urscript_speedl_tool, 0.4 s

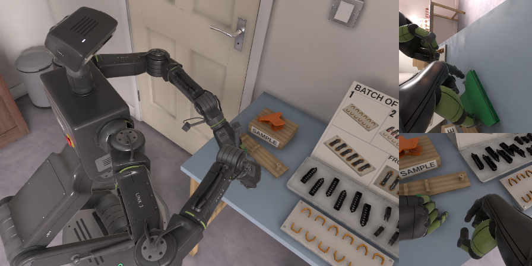R 166 830 599, -25 88 41, 96 27 2, 3, tips 17 34 107, 18 61 108, 6 43 74, -10 40 66, -21 39 59. L 173 876 707, 56 82 12, -21 0 98, 59, tips 15 4 124, 15 -97 125, 7 -44 74, -10 -40 66, -22 -39 60. Base. Camera 892, 3 73 68, 100 -5 0

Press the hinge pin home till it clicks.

speedl(in_tool([0.000, 0.000, 0.000, 0.00, 0.00, 0.00]), a=5) # right
rq_move(246) # right
set_thumb([0.000, 0.000, 0.000]) # right
set_index([0.000, 0.000, 0.000]) # right
set_middle([0.000, 0.000, 0.000]) # right
set_ring([0.000, 0.000, 0.000]) # right
set_little([0.000, 0.000, 0.000]) # right
speedl(in_tool([-0.002, 0.004, 0.001, -0.08, -0.01, 0.02]), a=5) # left
rq_move(170) # left
set_thumb([0.000, -0.031, 0.000]) # left
set_index([-0.002, 0.025, 0.001]) # left
set_middle([0.000, 0.000, 0.000]) # left
set_ring([0.000, 0.000, 0.000]) # left
set_little([0.000, 0.000, 0.000]) # left
set_base([0.000, 0.000, 0.000])
